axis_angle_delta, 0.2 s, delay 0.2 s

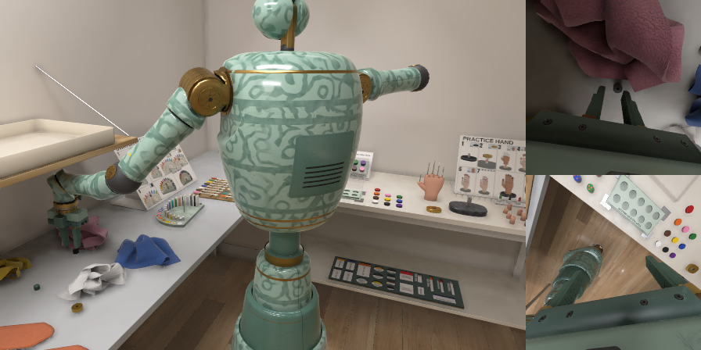R 319 -439 292, 0 0 -100, 0 -100 0, 110. L 358 594 36, 0 1 -100, -62 -78 -1, 30. Base. Camera -871 557 654, 83 -45 -32, -47 -88 2

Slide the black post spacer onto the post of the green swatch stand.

right position: 0.0 0.0 0.0
left position: -0.1 -0.2 -0.2; rotation: -0.03 0.04 -1.00 1.8
base: 0.0 0.0 0.0
